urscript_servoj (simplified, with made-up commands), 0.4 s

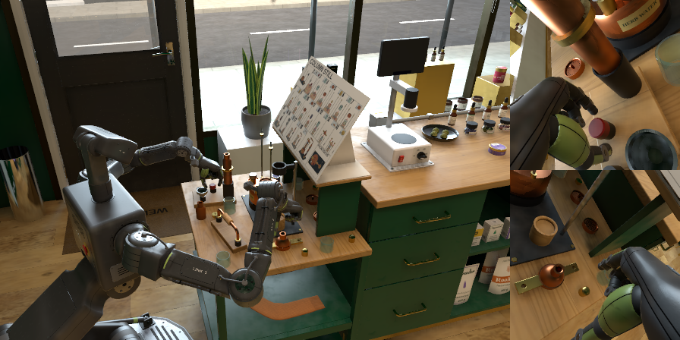R joints 73 56 -46 103 71 -87 23, 521 -277 152, 0 0 -100, 96 26 0, 72, tips 15 -12 123, 15 106 124, 6 44 75, -10 40 67, -21 39 59. L joints 64 52 -53 106 60 -77 30, 534 227 57, 0 0 -100, -96 27 0, 27, tips 14 -18 124, 15 -77 125, 6 -44 73, -10 -40 64, -22 -40 57. Torso joints 202. Base. Camera -263 -1205 1074, 50 70 -50, 81 -59 -1
right: servoj([1.2766, 0.9809, -0.8055, 1.8037, 1.2355, -1.5231, 0.4046])
right: rq_move(64)
right: set_thumb([0.015, -0.012, 0.123])
right: set_index([0.015, 0.106, 0.124])
right: set_middle([0.006, 0.044, 0.075])
right: set_ring([-0.010, 0.040, 0.067])
right: set_little([-0.021, 0.039, 0.059])
left: servoj([1.1215, 0.9088, -0.9300, 1.8478, 1.0481, -1.3433, 0.5317])
left: rq_move(182)
left: set_thumb([0.014, -0.018, 0.124])
left: set_index([0.015, -0.077, 0.125])
left: set_middle([0.006, -0.044, 0.073])
left: set_ring([-0.010, -0.040, 0.064])
left: set_little([-0.022, -0.040, 0.057])
set_torso([0.202])
set_base([0.000, 0.000, 0.0000])

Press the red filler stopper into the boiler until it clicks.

right: set_index([0.016, 0.106, 0.124])
right: set_little([-0.022, 0.038, 0.060])
left: servoj([1.1207, 0.9107, -0.9293, 1.8499, 1.0487, -1.3426, 0.5321])
left: rq_move(204)
left: set_thumb([0.015, -0.024, 0.124])
left: set_index([0.014, -0.070, 0.125])
left: set_ring([-0.010, -0.040, 0.066])
left: set_little([-0.021, -0.039, 0.060])
set_base([0.000, 0.000, -0.0002])
